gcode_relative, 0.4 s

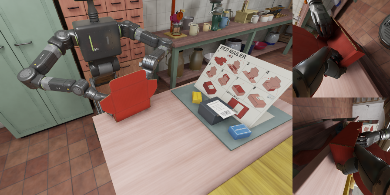R 545 -100 844, 72 8 -69, -16 99 -5, 4, tips 17 36 123, 20 56 124, 4 54 124, -12 56 120, -27 55 109. L 532 101 859, 16 22 -96, -6 97 21, 21, tips 19 -32 123, 21 -68 125, 4 -68 125, -12 -64 121, -27 -65 109. Base. Camera 1175 -182 1430, -71 33 -62, 45 89 -4

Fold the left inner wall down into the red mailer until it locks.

T1 G91 G1 X0.0 Y0.0 Z0.0 A0.0 B0.0 C0.0 S0.0
T2 G91 G1 X-0.9 Y-0.1 Z2.2 A0.0 B0.0 C0.0 S5.9
